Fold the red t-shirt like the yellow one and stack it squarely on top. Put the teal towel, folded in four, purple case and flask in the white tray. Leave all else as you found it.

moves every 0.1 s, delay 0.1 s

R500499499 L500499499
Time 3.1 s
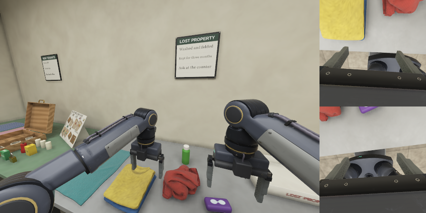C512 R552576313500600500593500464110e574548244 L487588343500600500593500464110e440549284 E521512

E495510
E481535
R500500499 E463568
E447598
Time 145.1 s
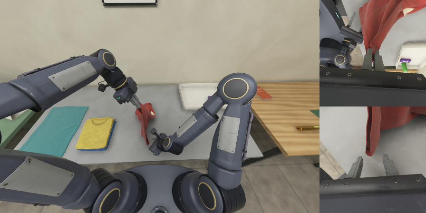C550 R485664313450580535558500582046e558558315 L476597332542591494514500599003e425534263 E500550

R489505504
R490504507
R490503510
R492502511
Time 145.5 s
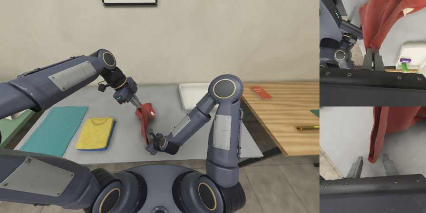C550 R480666316450579536558500582046e554561318 L476597332542590494514500599003e425534263 E500550

R494501510
R496500507
R498500504
hold
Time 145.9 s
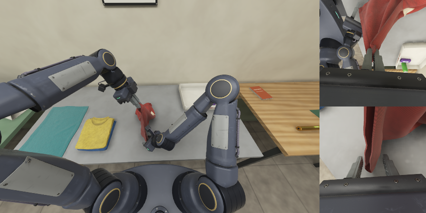C550 R478667320450579535558500582046e554561318 L476597332542590494514500599003e425534263 E500550

hold
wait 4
R501499500
hold
hold
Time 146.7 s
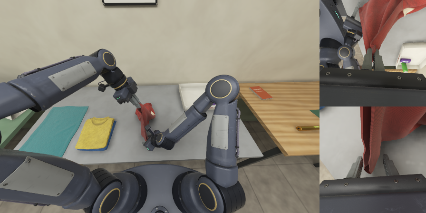C550 R478667320450579535558500582046e554561318 L476597332542590494514500599003e425534263 E500550

hold
R500500499500500500489
hold
hold
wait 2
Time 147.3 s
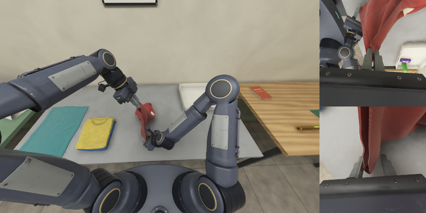C550 R478667320450579535558500582035e554561318 L476597332542590494514500599003e425534263 E500550

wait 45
R501499499500500500490
R501499499500500500490
R500499499500500500490
hold
R500500499500500500496
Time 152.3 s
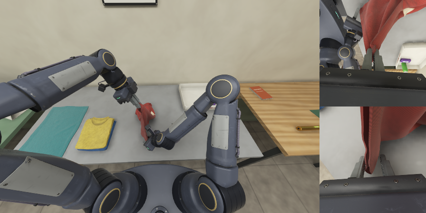C550 R478667320450579535558500582025e554561318 L476597332542590494514500599003e425534263 E500550

hold
R501500500500500500490
R501499500500500500490
R500499499500500500490
R500499499500500500496
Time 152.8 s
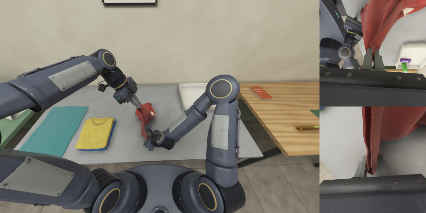C550 R478667320450579535558500582015e554561318 L476597332542590494514500599003e425534263 E500550

hold
hold
hold
hold
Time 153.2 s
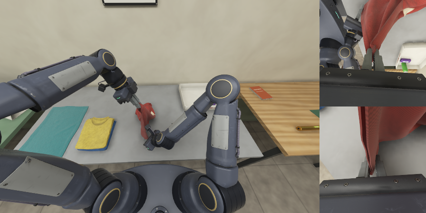C550 R478667320450579535558500582012e554561318 L476597332542590494514500599003e425534263 E500550

R500500499501500500494
R500500499501500500494
hold
R501499499
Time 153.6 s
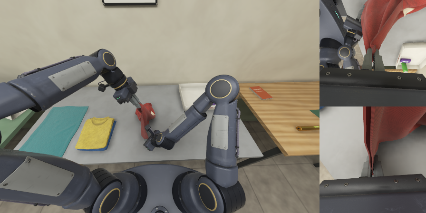C550 R478667320450579536558499582004e554561318 L476597332542590494514500599003e425534263 E500550

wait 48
Re497497497
Re487488490
Re479481483
Re476480480
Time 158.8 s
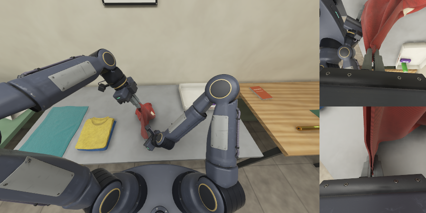C550 R478667320450579536558499582004e549557314 L476597332542590494514500599003e425534263 E500550

Re476482480
Re477484481
Re477487481
R501498499e484489483
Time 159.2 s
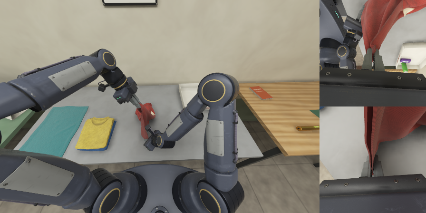C550 R478667320450579536558500582004e540550306 L476597332542590494514500599003e425534263 E500550

R503495500500500499500e495490486 L500497499
R508490501500499497500e505487484 L498494499501500501500
R513483503500498496500e511481476 L496490499502499501500
R517477503500497494500e513476466 L495488498502499501500
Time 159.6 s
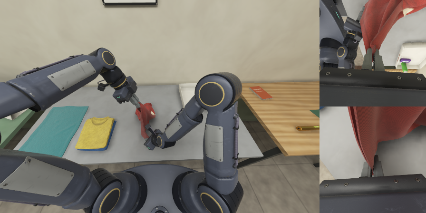C550 R480664321452580535557498582004e540544298 L475596332541591495514499599003e425534262 E500550

R520473504500497493500e513474456 L494485498502498501500
R521470505500497492500 L493484499502498502500
R522468505500497492500 L493484500502498502500
R521467504499497492500 L493485499
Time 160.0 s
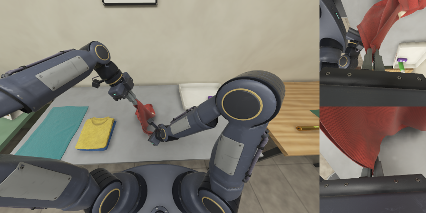C550 R488653323458585533553493585004e545534279 L472590332540592499512497599003e423534259 E500550

R521467503499497492500 L493484499502498501500
R520468503500497492500 L493485499502498502500
R520468503500496492500 L494485499502498502500
R519468504500496492500 L494486499502498502500
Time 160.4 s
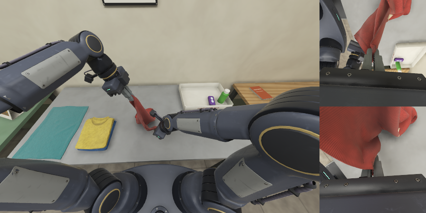C550 R497639324466589530547488587004e549530261 L469584333538593502509494599003e423534257 E500550

R520467504500496491500 L494486499
R520468503500496491500e518500482 L494487498502499501500
R521467503500495491500e521501486 L493486498502498501500
R521466502500495492500e523502491 L494486497
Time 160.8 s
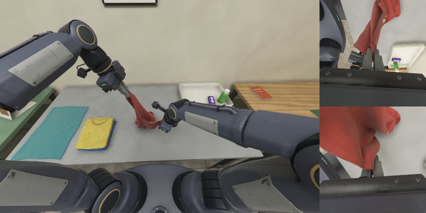C550 R505625326475593527540484590004e558530253 L466578333536593505507492599003e422534255 E500550

R520466502500495492500 L494487497501499501500
R519466502500495492500 L494488496502499502500
R518466502500495491500 L494487496502498502500
R516466502500495492500 L495487496502498501500
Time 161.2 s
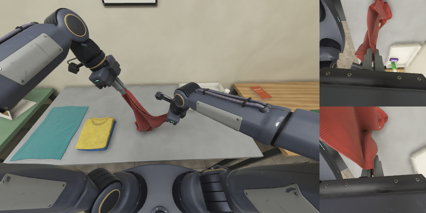C550 R513611327483595525531481593004e568532252 L464573332534594508505490599003e421535254 E500550

R515465502500495492500 L495488497
R514464501500495492500 L495489497502499501500
R512464500499495492500 L495489496502498502500
R511463499499495492500 L496489496502498502500
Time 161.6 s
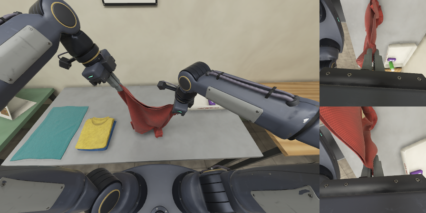C550 R520596328492597524522478595004e571532252 L461568331533594511503487599003e420535252 E500550

R510464499500495493500 L497489496502498502500
R509463500500495493500 L497490496502499503500
R508463500499495494500e485497498 L497491496502499503500
R507463499499495494500e481496498 L497491497503498503500
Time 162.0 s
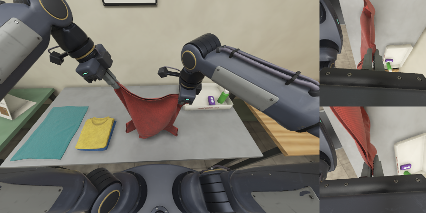C550 R524581328501597523512477597004e568532252 L460564329529595514501485599003e419535251 E500550

R506462499499494494500 L497490496503498502500
R506465499499495494500 L498491495502498502500
R504469499499496494500 L499493496502499502500
R503476499500497496500e482498500 L500495497502499502500
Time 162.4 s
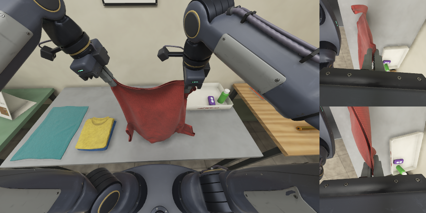C550 R526566328507597521503478598004e561530252 L459560328525595518499481598003e419536250 E500550

R502484499500498497500 L499497498
R501490499 L500498498
hold
L501499499
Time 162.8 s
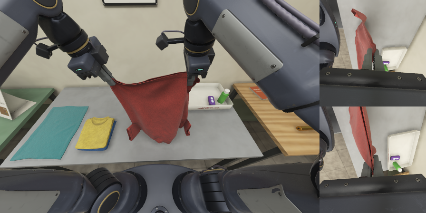C550 R527559328510597521500478598004e557530252 L458559328524595520498480598003e419536250 E500550

hold
hold
hold
hold
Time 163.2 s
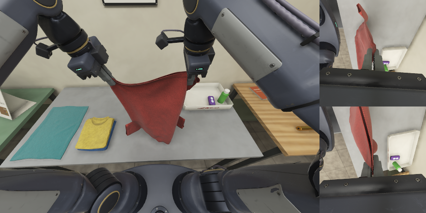C550 R527560328510597521500478598004e557530252 L458559328524595520498480598003e418536250 E500550

L501499499
hold
hold
L501500499
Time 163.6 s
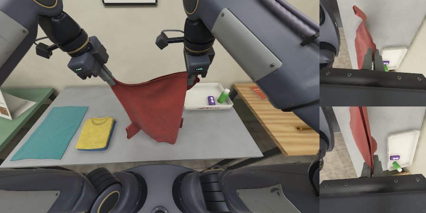C550 R527560328510597521500478598004e557530252 L459559328524595520498480598003e419536250 E500550

hold
hold
hold
hold
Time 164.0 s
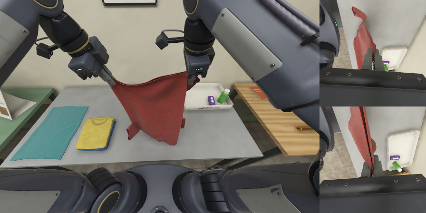C550 R527560328510597521500478598004e557530252 L459559328524595520498480598003e419536250 E500550

hold
hold
hold
hold
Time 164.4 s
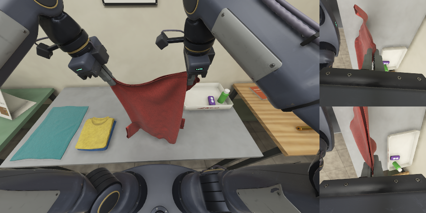C550 R527560328510597521500478598004e557530252 L459559328524595520498480598003e419536250 E500550

hold
hold
hold
hold
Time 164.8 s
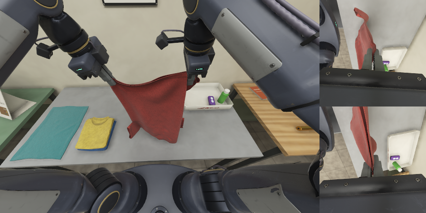C550 R527560328510597521500478598004e557530252 L459559328524595520498480598003e419536250 E500550

hold
hold
hold
hold
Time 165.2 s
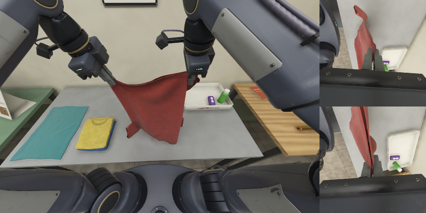C550 R527560328510597521500478598004e557530252 L459559328524595520498480598003e419536250 E500550

hold
hold
hold
hold
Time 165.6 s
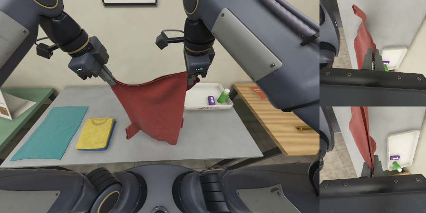C550 R527560328510597521500478598004e557530252 L459559328524595520498480598003e419536250 E500550

hold
hold
hold
hold
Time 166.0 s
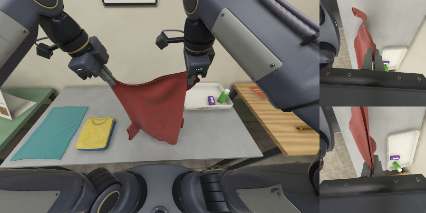C550 R527560328510597521500478598004e557530252 L459559328524595520498480598003e419536250 E500550

hold
hold
hold
hold
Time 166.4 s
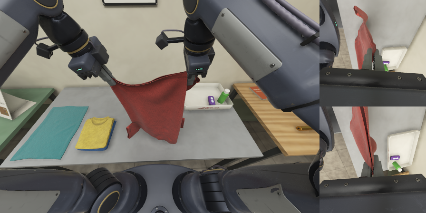C550 R527560328510597521500478598004e557530252 L459559328524595520498480598003e419536250 E500550

hold
hold
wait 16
R501500497500500499500 L500500497500500501500
R502501494500500498500 L500501494500500502500
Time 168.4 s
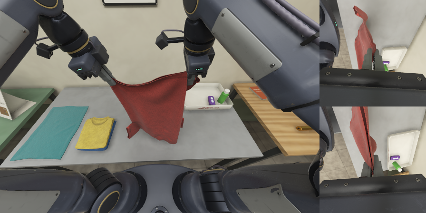C550 R527560328511597521500479598004e557530251 L459560328524595520498480598003e418536250 E500550

R503502490500500495500 L500502490500499504500
R503503486500500493500 L499503486501499506500
R504504482500501491500 L498504483501499507500
R504504480499501490500 L498505481500499508500
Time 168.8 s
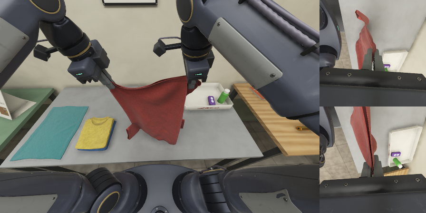C550 R528561323520596521498479598004e559530250 L458561323516596521499479598003e417537247 E500550

R505505479499501489500 L498505480500499508500
R505505479499501489500 L499505480500499509500
R504504482500501490500 L499504482500499508500
R503504485500501491500 L499504485500500506500
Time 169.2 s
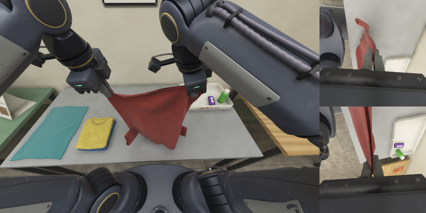C550 R530563315535592520496480598004e560530248 L457563315504598521500479598003e414538244 E500550

R502503488499501494500 L499503489500500504500
R502501492499501496500 L500502493500500503500
R501500496
L501499498
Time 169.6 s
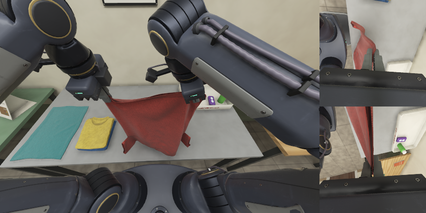C550 R530564311541589519496481598004e560530247 L457564312500598521501479598003e414538243 E500550

L500499499
hold
hold
hold
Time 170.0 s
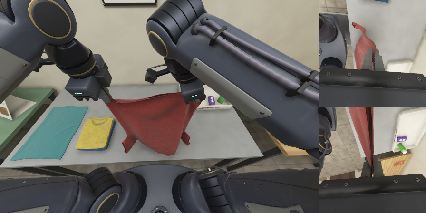C550 R530564311541589519496481598004e560530247 L457564312500598521501479598003e414538243 E500550

hold
hold
hold
hold
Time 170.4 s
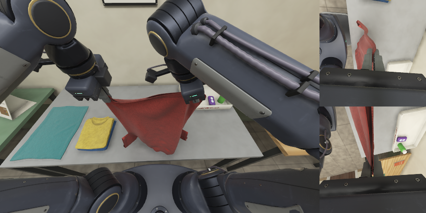C550 R530564311541589519496481598004e560530247 L457564312500598521501479598003e414538243 E500550

hold
hold
hold
hold
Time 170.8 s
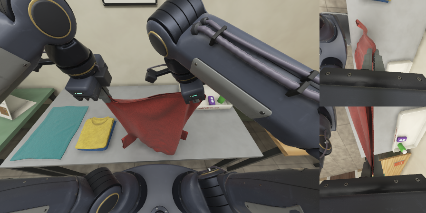C550 R530564311541589519496481598004e560530247 L457564312500598521501479598003e414538243 E500550

hold
hold
hold
hold
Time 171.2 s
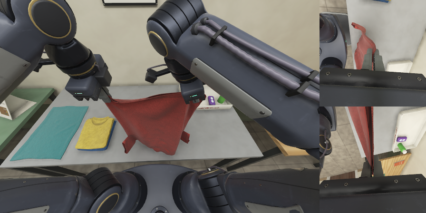C550 R530564311541589519496481598004e560530247 L457564312500598521501479598003e414538243 E500550

hold
hold
hold
hold
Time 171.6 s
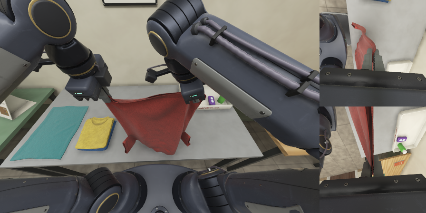C550 R530564311541589519496481598004e560530247 L457564312500598521501479598003e414538243 E500550

hold
hold
hold
hold
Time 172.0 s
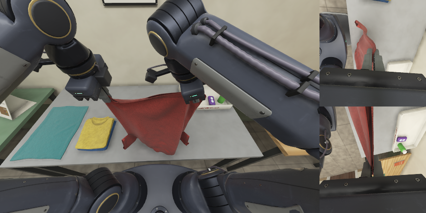C550 R530564311541589519496481598004e560530247 L457564312500598521501479598003e414538243 E500550

hold
hold
hold
hold
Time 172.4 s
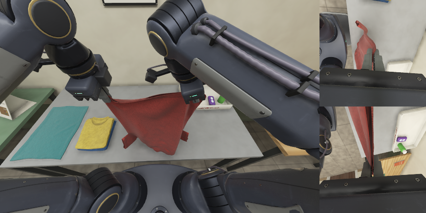C550 R530564311541589519496481598004e560530247 L457564312500598521501479598003e414538243 E500550

hold
hold
hold
hold
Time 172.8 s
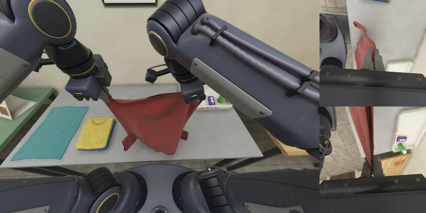C550 R530564311541589519496481598004e560530247 L457564312500598521501479598003e414538243 E500550

hold
hold
hold
hold
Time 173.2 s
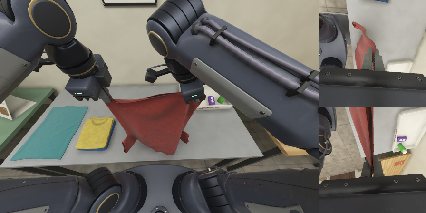C550 R530564311541589519496481598004e560530247 L457564312500598521501479598003e414538243 E500550

hold
hold
hold
hold
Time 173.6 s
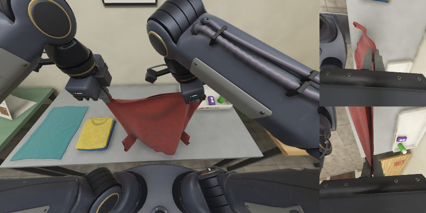C550 R530564311541589519496481598004e560530247 L457564312500598521501479598003e414538243 E500550

hold
hold
hold
hold
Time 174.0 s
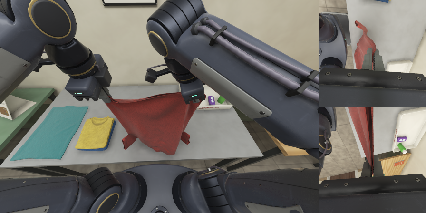C550 R530564311541589519496481598004e560530247 L457564312500598521501479598003e414538243 E500550

hold
hold
hold
hold
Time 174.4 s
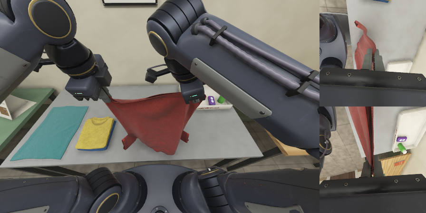C550 R530564311541589519496481598004e560530247 L457564312500598521501479598003e414538243 E500550

hold
hold
hold
hold
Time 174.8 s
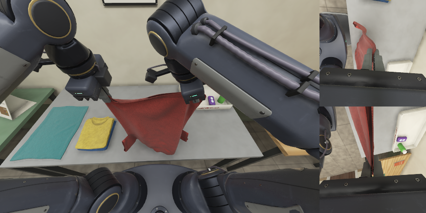C550 R530564311541589519496481598004e560530247 L457564312500598521501479598003e414538243 E500550

hold
hold
hold
hold
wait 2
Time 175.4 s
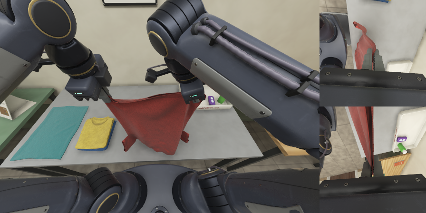C550 R530564311541589519496481598004e560530247 L457564312500598521501479598003e414538243 E500550

hold
hold
hold
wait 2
R501500499501500500500
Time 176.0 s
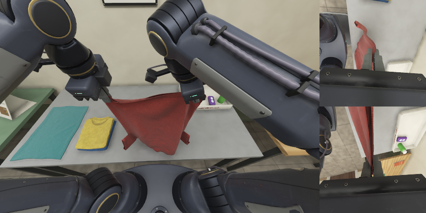C550 R530564311541589519496481598004e560530247 L457564312500598521501479598003e414538243 E500550

R502500499502499499500 L499500499
R503500500502499498500 L498500499
R503499500503500497500 L497499499
R502499499503500497500 L496499499
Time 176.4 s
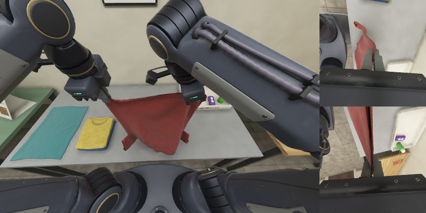C550 R531564311543587522495478597004e561531247 L456564312500598521501479598003e413539242 E500550

R502500499503499497500 L496499499499499500500
R503500500502500497500 L497500499
R502499500502500498500 L499500500500500500500
hold
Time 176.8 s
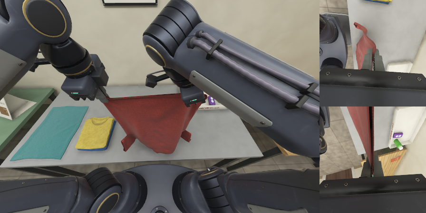C550 R532564312547585525494475597004e562531246 L455564312500598520500480598003e413539242 E500550

R501500499
R501500499
hold
hold
